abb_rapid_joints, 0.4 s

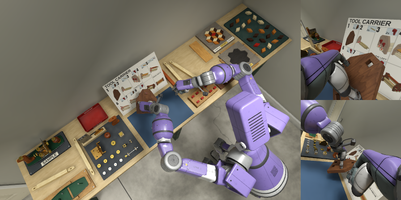R joints 122 43 -64 109 73 -63 34, 570 -35 240, 21 27 -94, 77 54 33, 0, tips 21 44 80, 18 48 124, 6 44 74, -10 40 66. L joints 139 30 -106 81 65 -60 110, 716 100 141, 29 -40 -87, -79 -61 2, 54, tips 15 -1 124, 15 -94 126, 6 -45 63, -10 -42 56. Torso joints 333. Base. Camera 344 386 1349, 28 -24 -93, -79 -61 -8
T_ROB_R: MoveAbsJ [122.2,42.8,-63.8,108.5,73.0,-63.4,34.0], vmax, fine, tool0;
T_ROB_R: g_MoveTo 0.0;
T_ROB_R: Set_thumb [21.2,44.1,80.2];
T_ROB_R: Set_index [17.7,47.5,124.5];
T_ROB_R: Set_middle [6.2,43.8,74.5];
T_ROB_R: Set_ring [-10.0,40.3,65.9];
T_ROB_L: MoveAbsJ [138.9,29.5,-106.0,81.0,64.6,-60.4,110.0], vmax, fine, tool0;
T_ROB_L: g_MoveTo 53.7;
T_ROB_L: Set_thumb [14.7,-0.8,124.4];
T_ROB_L: Set_index [14.9,-94.2,126.1];
T_ROB_L: Set_middle [6.3,-44.9,62.7];
T_ROB_L: Set_ring [-9.9,-42.4,56.1];
Set_torso [333.0];
Set_base [0.0,0.0,0.0];

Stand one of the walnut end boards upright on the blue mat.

T_ROB_R: MoveAbsJ [122.2,42.8,-63.8,108.6,73.0,-63.5,34.1], vmax, fine, tool0;
T_ROB_R: Set_thumb [21.1,43.9,80.7];
T_ROB_R: Set_index [17.3,47.9,124.2];
T_ROB_R: Set_middle [6.1,43.8,74.4];
T_ROB_R: Set_ring [-9.8,39.7,65.9];
T_ROB_L: MoveAbsJ [131.2,37.3,-100.7,86.5,64.2,-32.6,103.9], vmax, fine, tool0;
T_ROB_L: g_MoveTo 38.7;
T_ROB_L: Set_thumb [16.3,-38.1,121.6];
T_ROB_L: Set_index [17.1,-59.0,124.8];
T_ROB_L: Set_middle [6.3,-44.9,62.6];
T_ROB_L: Set_ring [-9.8,-42.4,56.0];
Set_base [-0.1,0.3,0.0];
